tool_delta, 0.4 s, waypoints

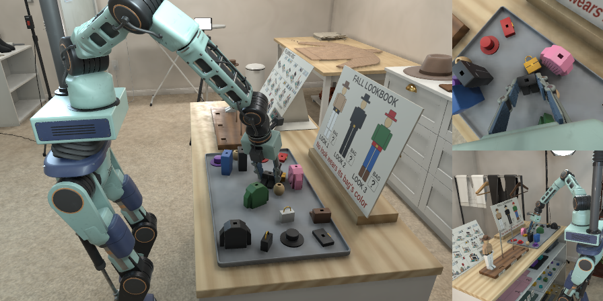R 122 549 917, 21 90 38, 88 0 -48, 43. Base. Camera 586, -1 45 89, 100 2 0

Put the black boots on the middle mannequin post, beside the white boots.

R520498467500500501491 B500500500
